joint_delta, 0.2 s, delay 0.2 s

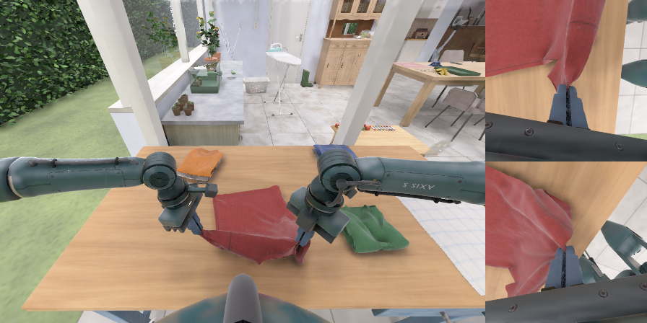R joints 84 50 -94 126 -92 81 -54, 333 -144 967, -9 11 -99, -77 -64 0, 2. L joints 86 47 -101 118 88 -68 -32, 375 123 939, -4 -21 -98, -98 22 0, 3. Torso joints 446. Base. Head 0 39. Camera 115 0 1385, 78 0 -63, 0 -100 0

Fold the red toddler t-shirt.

R492483490499481502518499 L495500496494502496495499 E500500
